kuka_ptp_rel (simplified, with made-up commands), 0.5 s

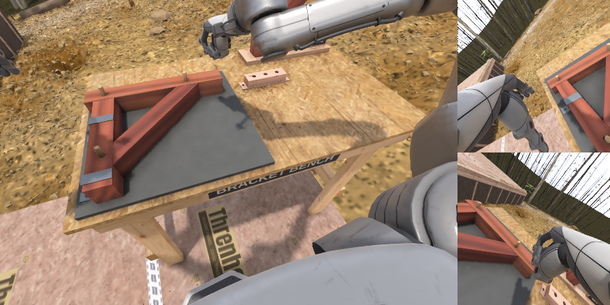R joints 98 79 -97 130 48 -53 82, 643 -214 194, 20 4 -98, 96 18 20, 0, tips 25 66 95, 24 61 109, 6 43 71, -11 40 64. L joints 71 67 -40 126 70 -97 68, 612 235 257, 0 0 -100, -100 0 0, 104, tips 9 10 133, 25 -112 135, 7 -113 135, -11 -113 131. Torso joints 677. Base. Head -23 52. Camera 125 -30 481, 57 -25 -79, -40 -92 0

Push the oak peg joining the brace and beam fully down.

R: GRIP(103.7)
R: SET_thumb({thumb_x -12.4, thumb_y -64.9, thumb_z 14.2})
R: SET_index({index_x 2.4, index_y 62.5, index_z 38.8})
R: SET_middle({middle_x 0.9, middle_y 66.6, middle_z 56.3})
R: SET_ring({ring_x -0.9, ring_y 72.4, ring_z 62.7})
